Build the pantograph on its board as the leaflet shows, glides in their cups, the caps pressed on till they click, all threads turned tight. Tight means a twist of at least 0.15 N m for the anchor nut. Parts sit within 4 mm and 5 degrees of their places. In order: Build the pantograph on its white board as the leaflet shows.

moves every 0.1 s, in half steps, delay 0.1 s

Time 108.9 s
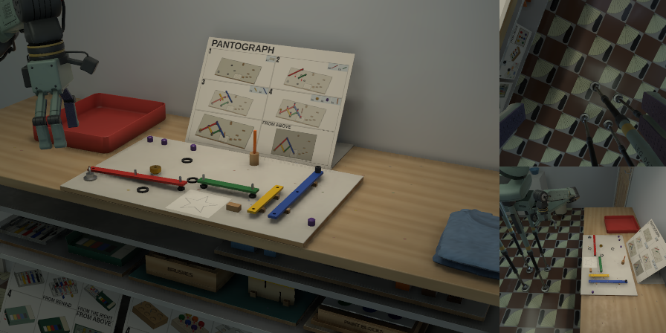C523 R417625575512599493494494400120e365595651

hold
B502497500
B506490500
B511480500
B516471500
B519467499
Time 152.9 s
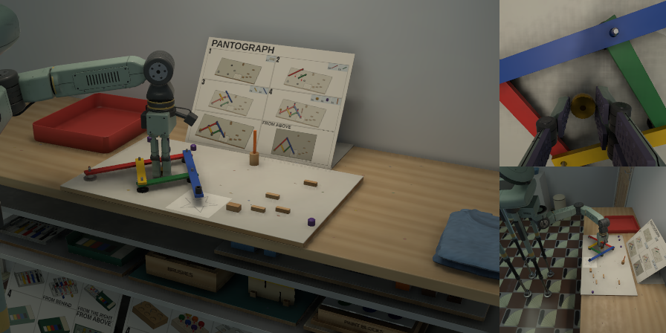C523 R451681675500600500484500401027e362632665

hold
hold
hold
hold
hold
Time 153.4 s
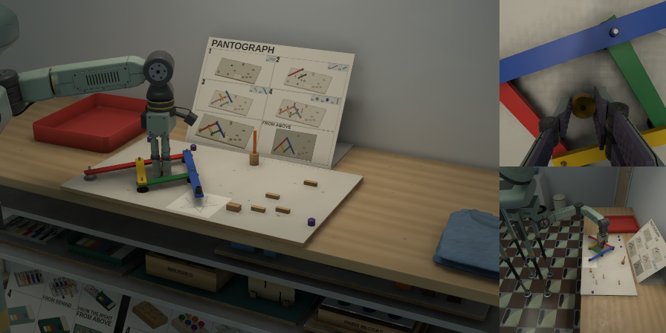C523 R451681675500600500484500401026e362632665

R500486500
R500470500
R488452499504494498500
R472442497506484495500
R445442495510470490500
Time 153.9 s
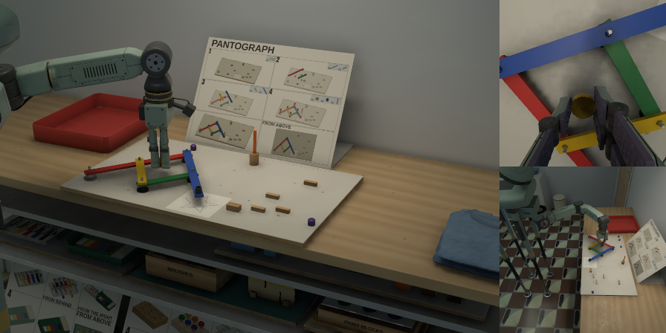C523 R449673675502600503489503401026e359628664

R420452492514456488500e405490481
R398474488510444490500e388498471
R384490486503438492500e378474457
R380498486493436500500e387466451
R386502485482438504500
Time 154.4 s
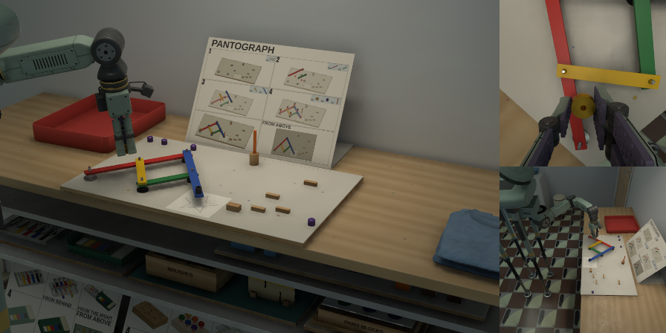C523 R422666672506599512538508408026e330622656

R410516488480452508500
R437526492483466507500
R465528494488480506500
R485524497
R496516499499498502500
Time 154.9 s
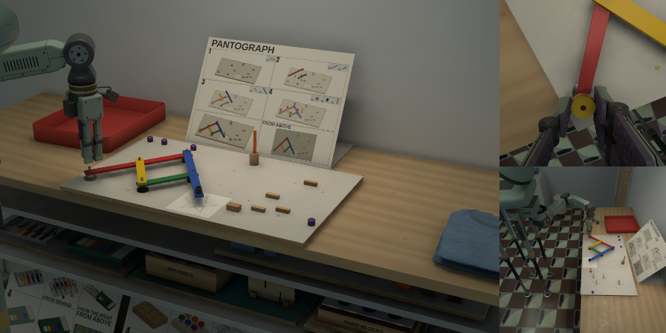C523 R408671670500600500562500421026e321624650

hold
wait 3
R500502500
R500504500
R500508500
R500510500
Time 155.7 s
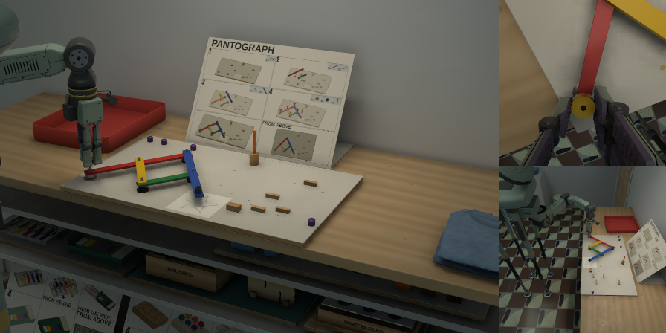C523 R408673670500600500562500421026e320625650

R500510500
R500510500
R500510500
hold
R500502500
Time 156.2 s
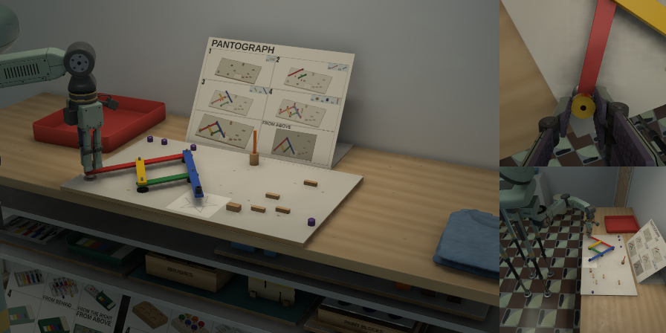C523 R407676670500600500562500421026e320627650

hold
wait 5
R502500501500512500500
R502500501500546500500
R502502501500578500500
R502502501500594500500
